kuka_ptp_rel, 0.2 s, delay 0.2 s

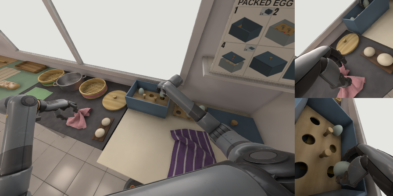R joints 24 35 -24 94 29 -64 -3, 653 -251 895, 11 -23 -97, 87 49 -2, 41, tips 17 16 124, 26 74 125, 6 74 124, -13 42 57. L joints 10 35 12 107 59 -89 -31, 538 368 956, -1 0 -100, -76 64 0, 44, tips 16 -16 124, 26 -77 125, 6 -77 124, -13 -40 67. Torso joints 702. Base. Camera 128 -16 1456, 66 -14 -74, -20 -98 0

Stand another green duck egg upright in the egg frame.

R: PTP_REL {A1 -0.20, A2 -0.52, A3 -0.46, A4 -1.55, A5 -0.42, A6 1.55, A7 -0.27}
R: GRIP(26.3)
L: PTP_REL {A1 0.05, A2 0.00, A3 -0.04, A4 -0.06, A5 -0.02, A6 0.01, A7 0.00}
L: GRIP(43.5)
